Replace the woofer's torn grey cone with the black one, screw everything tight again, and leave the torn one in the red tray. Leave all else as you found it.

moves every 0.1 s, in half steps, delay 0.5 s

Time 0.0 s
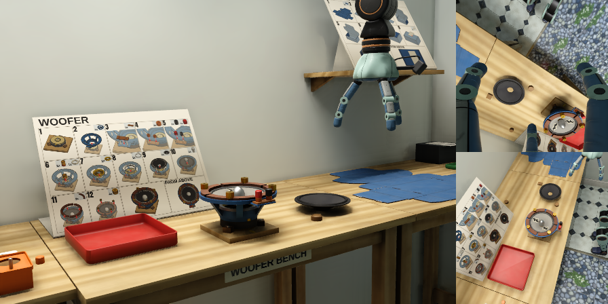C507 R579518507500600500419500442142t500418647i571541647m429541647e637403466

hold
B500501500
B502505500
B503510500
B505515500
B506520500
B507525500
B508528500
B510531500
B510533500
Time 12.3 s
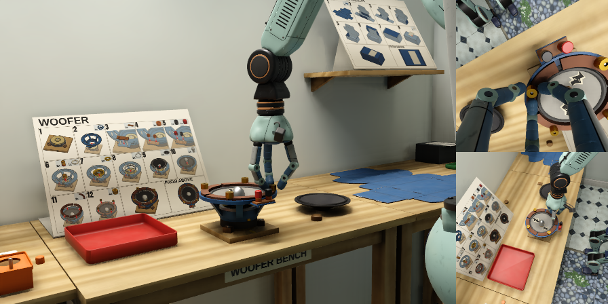C507 R521550500500600500413500549022t500481647i517510646m484510646e563418465

R500500500500604500500
R500500500500604500500
R500500500501602502500
R500500500501602502500
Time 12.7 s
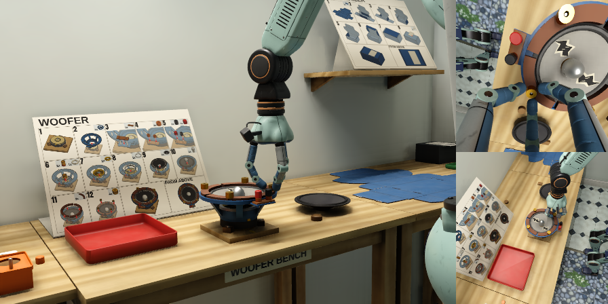C507 R521550500500600500473500596022t500481647i517510646m484510646e563417465

R500500500500604500500
R500500500500602500500
R500500500500602500500
R500500500500602500500
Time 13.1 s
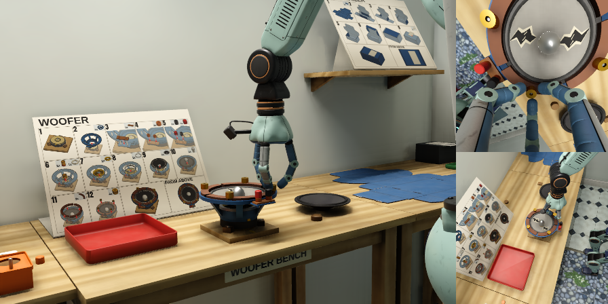C507 R521550500500600500549500587022t500481647i517510646m484510646e563418465

R500500500501604502500
R500500500501598502500
R500500500500560500500
hold
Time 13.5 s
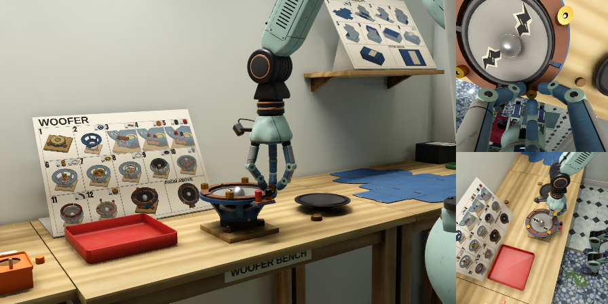C507 R521550500500600500596500527022t500481647i517510646m484510646e563418465

R500500500500504500500
hold
hold
R502500499500498500500t500505500i496498500m503498500
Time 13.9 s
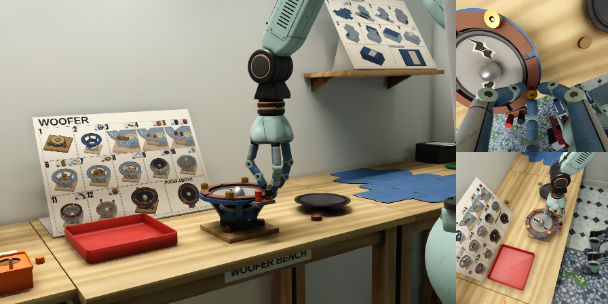C507 R521550500500600500590500457022t500481647i517510646m484510646e563417465

hold
Rt500505500i496498500m503498500
Rt500505500i496497500m504498500
Rt500500499i496497500m504497500
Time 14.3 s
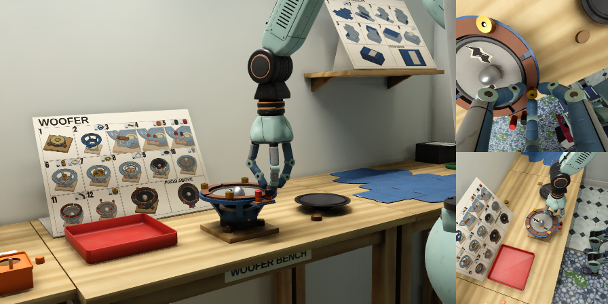C507 R521550500500600500588500453022t500481647i517510646m484510646e563417465

Rt500501499i500499500m500499500
Rt500505497i496498497m504497497
R499500498500494500500t500509497i492496495m508495495
R499500498500456500500t500511496i489494494m511494494
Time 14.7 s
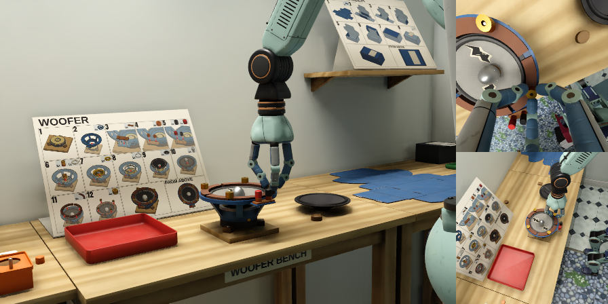C507 R521550500500600500588500453015t500485647i513508646m486508646e563417465

R500500500500418500500t500509496
R500498500500402500500
R500498500500396500500
R500500500500396500500i491493495
R502500499500396500500
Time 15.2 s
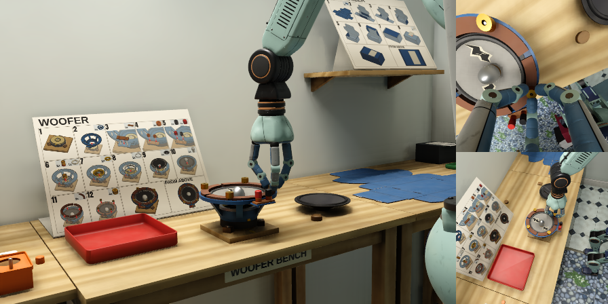C507 R521550500500600500589500455012t500486646i512507646m487508646e563417465

R502498499500398500500
R500498500502398499500
R501500502502398499500
R500500500499398498500
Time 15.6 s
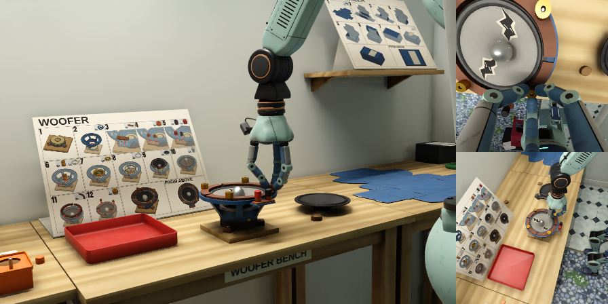C507 R521550500500600500597500523011t500487647i511507646m487507646e563417465

R500498500499398498500
R502500499500398500500
R502500499500396500500
R500498500500396500500
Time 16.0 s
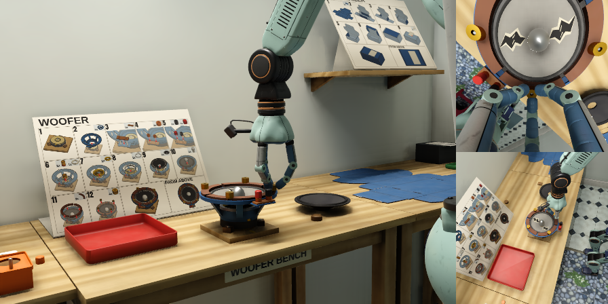C507 R521550500500600500552500585011t500487647i511507646m488507646e563417465

R500498500500398500500
R500500500500396500500
R500500500502398499500
R500498500502396499500
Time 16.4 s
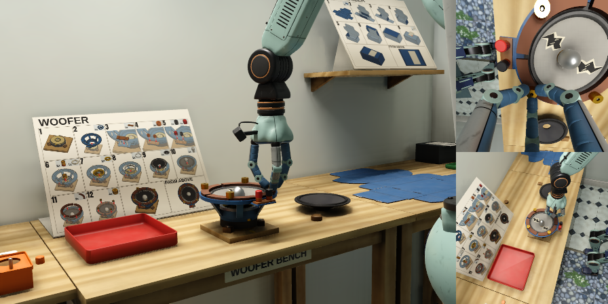C507 R521550500500600500477500597011t500487646i511507646m488508646e563417465

R500498500499396498500i491492494
R500500500499398498500
R500500500500396500500
R500500500500398500500
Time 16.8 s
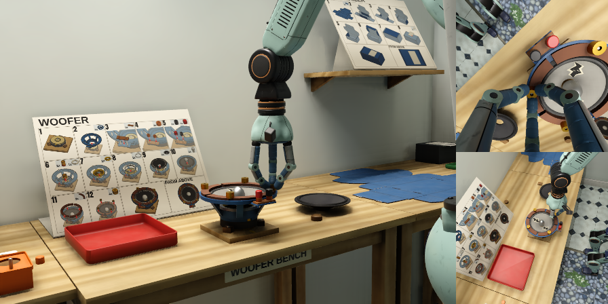C507 R521550500499600500415500552011t500487646i511507646m488508646e563417465

R500500500500398500500
R498498501500396500500
R498498501502398499500
R500500500502396499500
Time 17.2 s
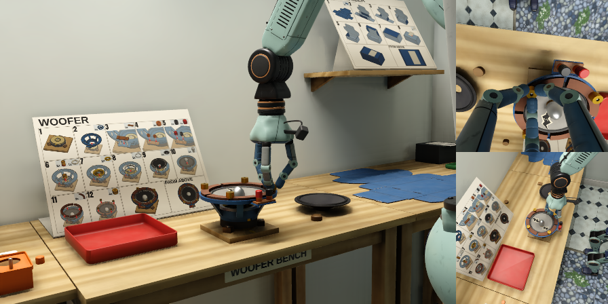C507 R522549500500600500403500476011t500486646i511507646m488507646e563417465

R499500498500398500500
R500500500500398500500
R500500500500398500500
R500498500500404500500
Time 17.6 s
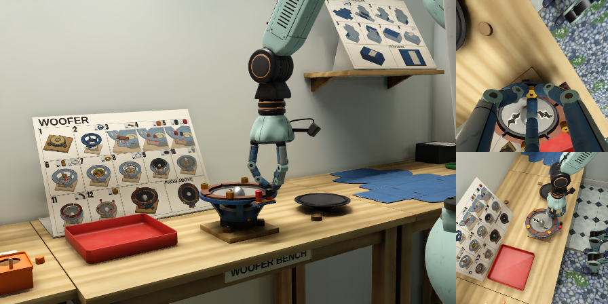C507 R522549500500600499447500415011t500486647i511506646m488507646e563417465

R500498500500440500500
R500500500500478500500
hold
hold
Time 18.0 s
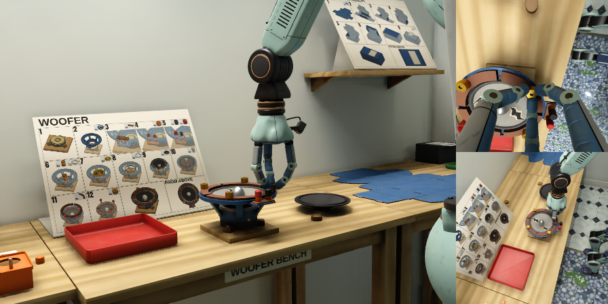C507 R522549500500600500523500403011t500486646i511506646m488507646e563417465

Rt500507497i493495496m507495496
Rt500502499i498498499m503498499
Rt500499500i501501500m499501500
Rt500497500i503501500m497502500
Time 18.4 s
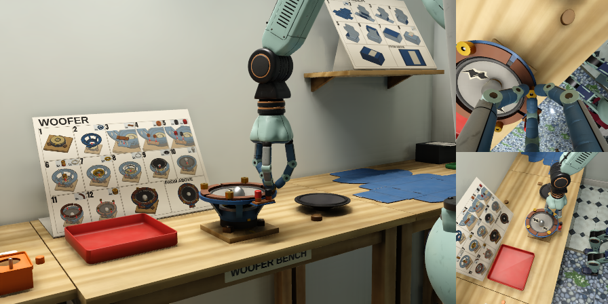C507 R521549500500600500565500424011t500486646i511506646m488507646e563417465

Rt500496500i504502500m496502500
hold
Rt500497500m499501500
hold
R500500500500508500500i501501500m499500500
R500500500500544500500
R500500500500582500500m499500500
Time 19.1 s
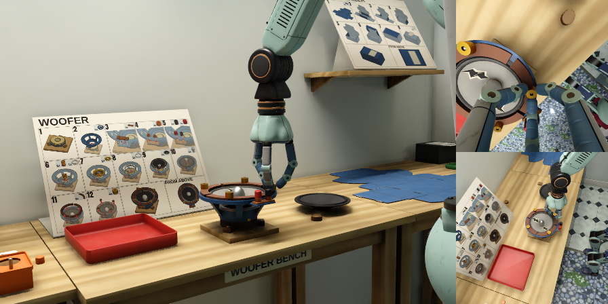C507 R521549500500600500564500424017t500483647i514508646m485509646e563417465

R500500500500600500500
R500500500500602500500
R500500500500602500500
R500500500500602500500
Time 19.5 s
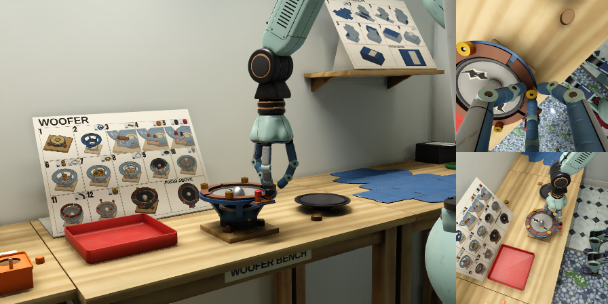C507 R521549500500600500563500422022t500481647i516509646m484510646e563417465

R500500500500604500500
R500500500500604500500
R500500500501602502500
R500500500501602502500
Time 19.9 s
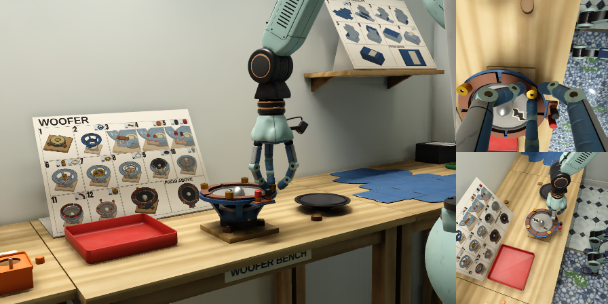C507 R522549500500600500498500400023t500481647i517510646m483510646e563417465

R499500498498604501500
R500500500498604501500
R500500500500604500500
R500500500500602500500
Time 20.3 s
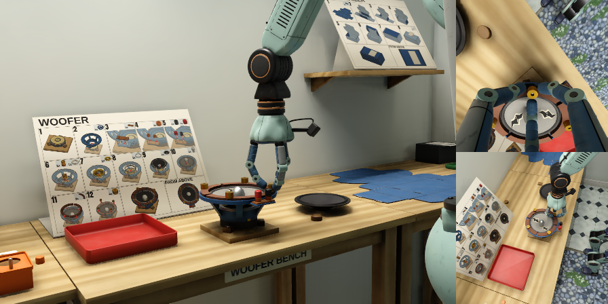C507 R522549500500600500428500431023t500481647i517510646m483510646e563417465

R500500500500602500500
R500500500500602500500
R500500500501602502500
R500500500501602502500
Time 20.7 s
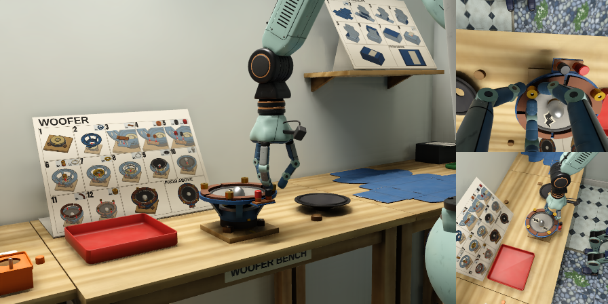C507 R521549500500600500400500502023t500481647i517510646m483510646e563417465

R500500500498602501500
R500500500498602501500
R500500500500602500500
R500500500500602500500
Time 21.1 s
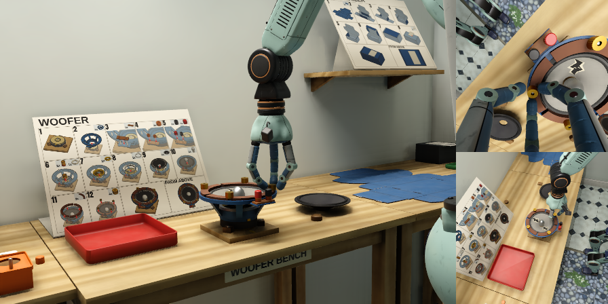C507 R521549500500600500431500572023t500481647i517510646m483510646e563417465

R500500500500604500500
R500500500500604500500
R500500500500604500500
R500500500500602500500
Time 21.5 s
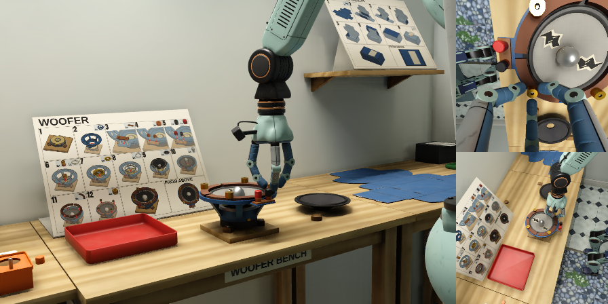C507 R521549500500600500503500600023t500481647i517510646m483510646e563417465

R500500500500602500500
R500500500500602500500
R500500500500604500500
R500500500500596500500
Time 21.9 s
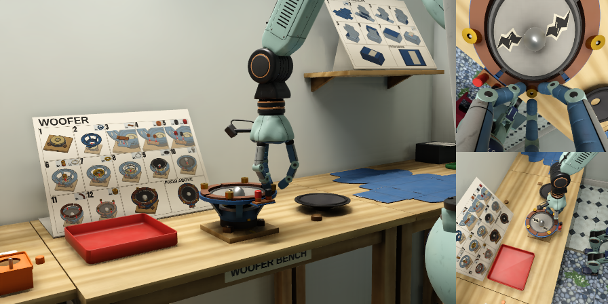C507 R521549500500600500573500569023t500481647i517510646m483510646e563417465

R500500500502560499500
hold
hold
hold
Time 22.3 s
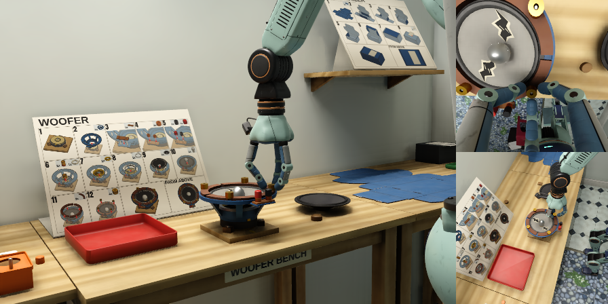C507 R521549500500600499600500497023t500481647i517510646m483510646e563417465

Rt500505500i496498500m504498500
hold
Rt500505500i496497500m504498500
Rt500501500i496497500m504498500
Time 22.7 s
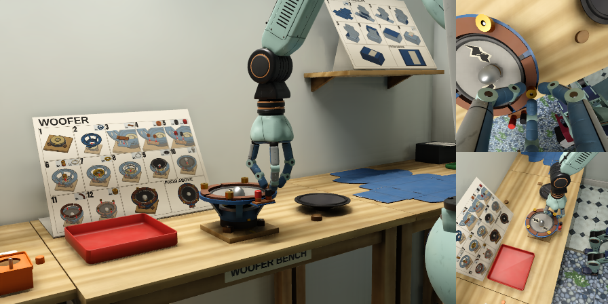C507 R521549500500600500588500453023t500481647i517510646m483510646e563417465

Ri496497500m504498500
Rt500502500i499500500m501500500
Rt500506497i496498497m505497497
R500500500t500509496i492496495m509495495
Rt500511495i489494493m511493493
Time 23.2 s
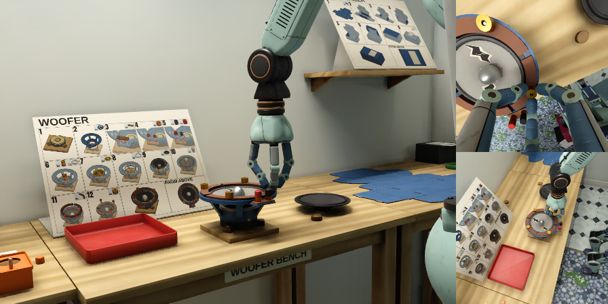C507 R521549500500600500588500453015t500484647i513508647m486508647e563417465

Rt500509496
R502500499500478500500i490494494
R500498500500436500500
R500498500500406500500m511495495
R500498500500398500500
R500500500500396500500
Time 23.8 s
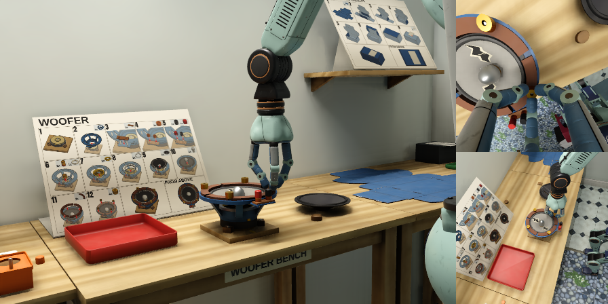C507 R521549500501600500588500453011t500486647i511507646m488507646e563417465

R500498500500396500500
R500498500500398500500
R500500500500396500500
R500500500500396500500
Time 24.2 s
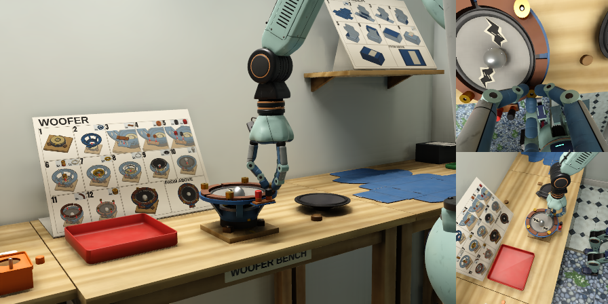C507 R521549500500600500600500503011t500486647i511507646m487506646e563417465

R500498500499398498500
R500498500499398498500i491493495m512496494
R500500500500398500500
R500500500500398500500
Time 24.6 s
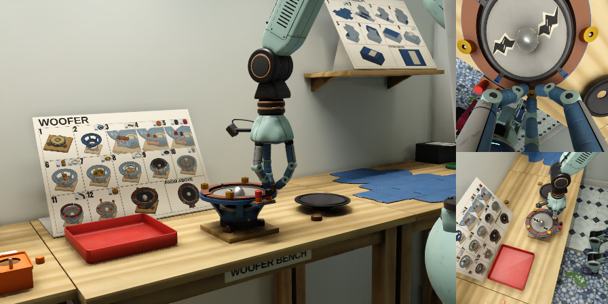C507 R521549500500600500568500573011t500486647i511507646m487506647e563417465

R500498500500396500500
R500498500500396500500
R500500500500396500500
R500500500500396500500
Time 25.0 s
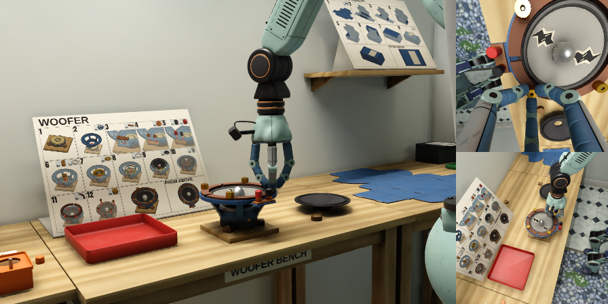C507 R521549500500600500496500600011t500486647i511507646m488507647e563417465

R500500500500398500500
R500498500502398499500
R500498500502396499500
R500500500500396500500
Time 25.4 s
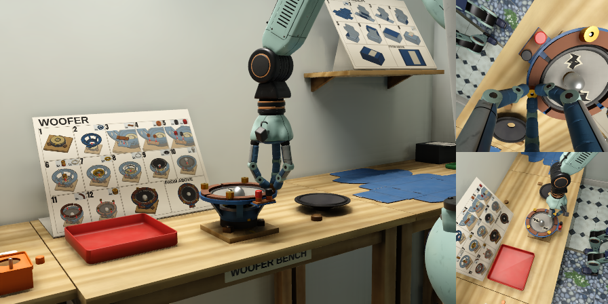C507 R521549500500600500427500568011t500486647i512507646m488507646e563417465

R500500500499396498500
R500498500500398500500
R500500500500398500500
R500500500502396499500
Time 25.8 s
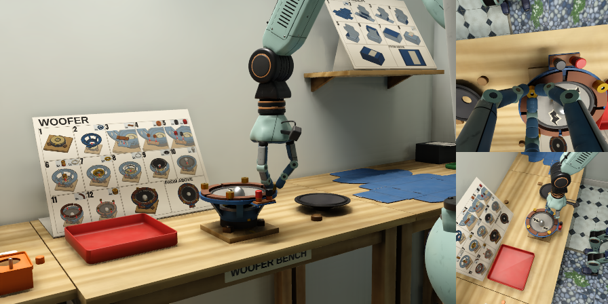C507 R522549500500600500400500496011t500486647i512507646m488507646e563417465

R500498500502398499500
R500498500500398500500
R500500500500398500500
R500500500500398500500
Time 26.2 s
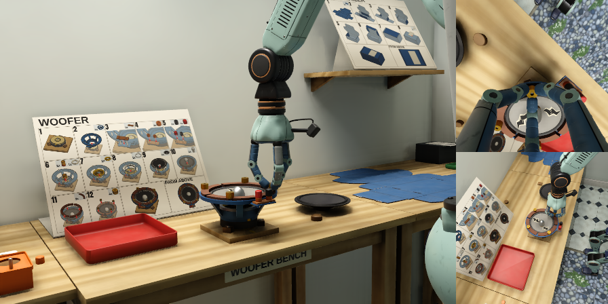C507 R522549500500600500432499426011t500486647i512507646m488507646e563417465

R500498500500396500500
R500498500500420500500i490493494m510494494
R500500500500462500500
hold
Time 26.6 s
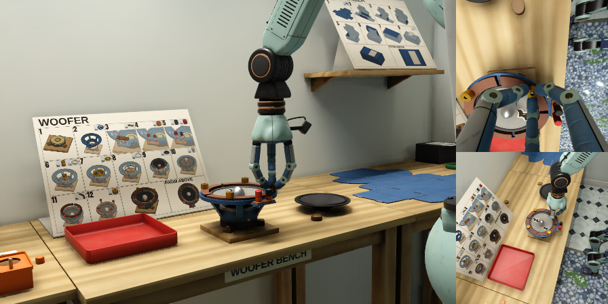C507 R521549500500600500504500400011t500486647i512507646m488507646e563417465

hold
R500498500500500500500t500506497i492495496m508496496
Rt500502499i497498499m503499499
Rt500499500i501501500m499501500
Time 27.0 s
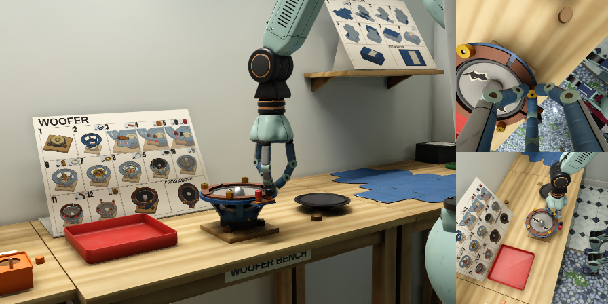C507 R521549500500600500563500422011t500486647i512506646m488507646e563417465

Rt500497500i503502500m497502500
Rt500496500i504502500m496502500
hold
Ri502501500m498501500
Rt500499500
R500500500500508500500
R500500500500544500500
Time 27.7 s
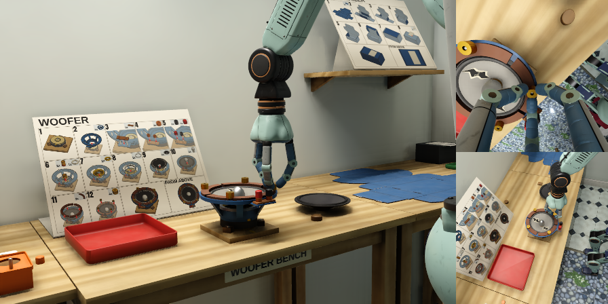C507 R521549500500600500564500424015t500484647i513508647m486508647e563417465

R500500500500582500500i501501500
R500500500500598500500
R500500500500604500500
R500500500500604500500
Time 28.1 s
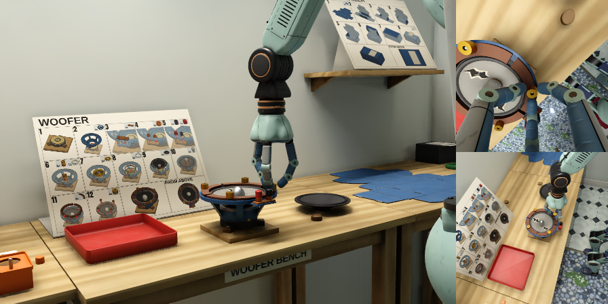C507 R521549500500600500564500423022t500481647i516509647m483509647e563417465

R500500500500604500500
R500500500500602500500
R499500498500604500500
R499500498500604500500
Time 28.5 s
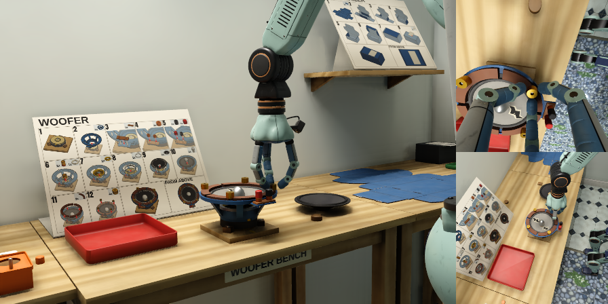C507 R521549500500600500509500400022t500481647i517510647m483509647e563417465

R500500500500602500500
R501500502498602501500
R500500500498602501500
R500500500500602500500
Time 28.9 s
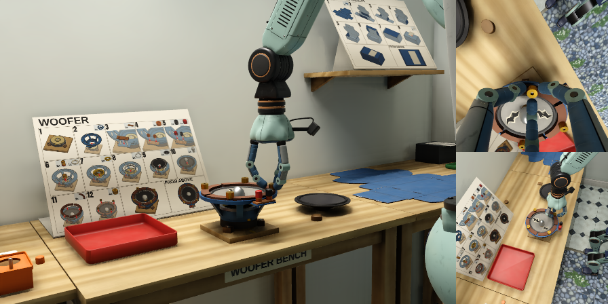C507 R522549500500600500435500424023t500481647i517510647m483509647e563417465

R500500500500604500500
R500500500500602500500
R500500500500604500500
R500500500500604500500
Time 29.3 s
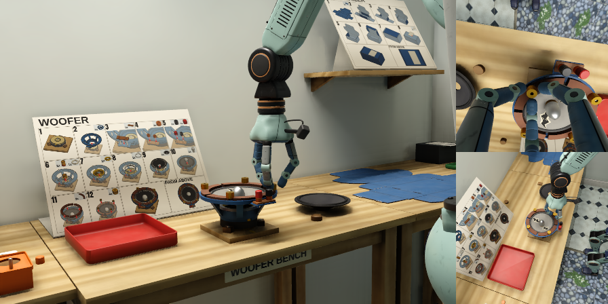C507 R522549500500600500400500492023t500481647i517510647m483509647e563417465

R500500500501602502500
R500500500501604502500
R500500500500604500500
R500500500500602500500
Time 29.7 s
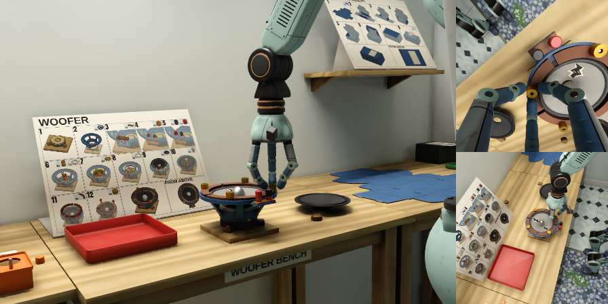C507 R521549500500600500424500565023t500481647i517510647m483509647e563417465

R500500500500602500500
R500500500500602500500
R500500500501602502500
R500500500501602502500
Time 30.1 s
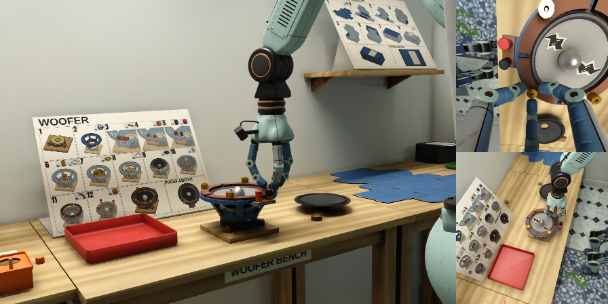C507 R521549500500600500493500600023t500481647i517510647m483509647e563417465

R500500500500602500500
R500500500500602500500
R500500500500604500500
R500500500500604500500
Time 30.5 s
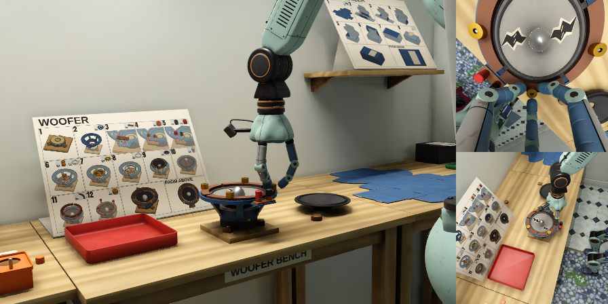C507 R521549500500600500565500576023t500481647i517510647m483509647e563417465

R500500500500596500500
R500500500500560500500
hold
hold
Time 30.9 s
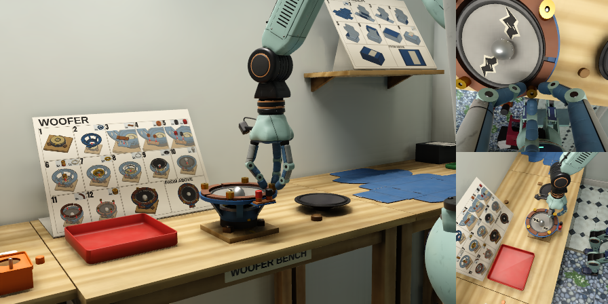C507 R521549500500600500600500508023t500481647i517510647m483509647e563417465

R500500500500500500500
Rt500506500i496497500m504498500
hold
Rt500506500i496497500m504498500
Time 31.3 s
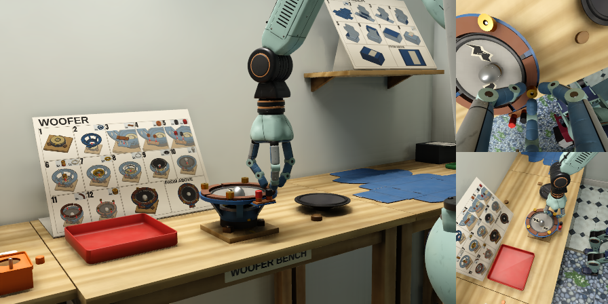C507 R521549500500600500588500453023t500481647i517510647m483509647e563417465

Rt500506500i495498500m504497500
R500500500500492500500t500500499i495498500m501500500
R502500499500456500500t500504498i496498498m504497498
R502502499500418500500t500507496i492495495m509495495
R499502498500402500500t500510496i491494494m511494494
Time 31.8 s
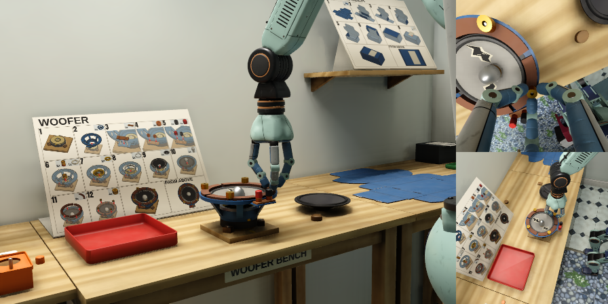C507 R521549500500600500588500453015t500485647i514508647m486508647e563417465

R499500498500398500500t500511495i491494494m512494494
R500500500500396500500t500510495m511494494
R500500500500398500500i491493495
R502500499500396500500
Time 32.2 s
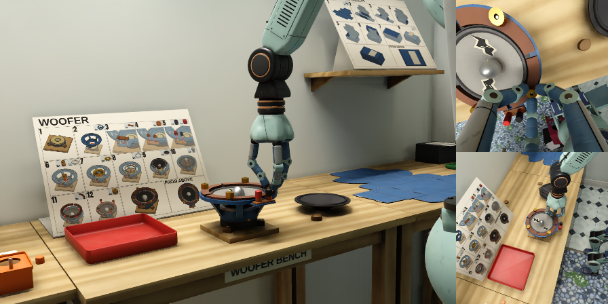C507 R522549500500600500597500475013t500486647i512507647m487507647e563417465

R503500501500396500500
R501500502500396500500
R501498502500396500500
R500498500500396500500
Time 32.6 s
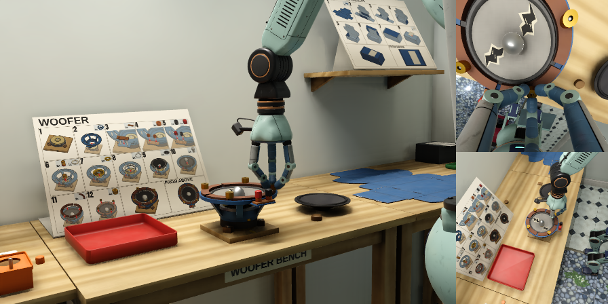C507 R521549500500600500587500550011t500487647i511507646m487507647e563417465

R500500500500398500500
R500500500502396499500
R500500500502396499500
R500500500499396498500
